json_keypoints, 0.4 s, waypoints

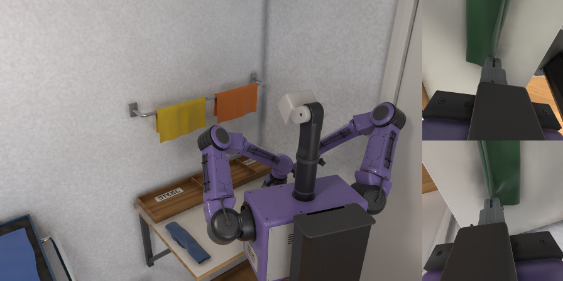R 445 -209 72, 19 7 -98, 92 33 21, 2. L 393 -58 73, 20 7 -98, -92 -33 -21, 2. Base. Camera -752 485 1001, 87 -22 -45, -26 -97 -3
{"right": {"points": [421.7, -218.1, 189.7, 434.9, -212.9, 70.1, 455.1, -205.7, 74.6]}, "left": {"points": [369.0, -67.3, 190.0, 382.3, -62.1, 70.3, 402.9, -54.7, 75.0]}, "base": [0.0, 0.0, 0.000]}

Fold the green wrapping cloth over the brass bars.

{"right": {"points": [395.0, -227.2, 166.0, 413.9, -220.5, 47.2, 432.9, -213.8, 52.5]}, "left": {"points": [344.2, -77.1, 165.6, 362.3, -69.8, 46.7, 380.6, -63.2, 51.6]}, "base": [0.2, 0.0, 0.000]}
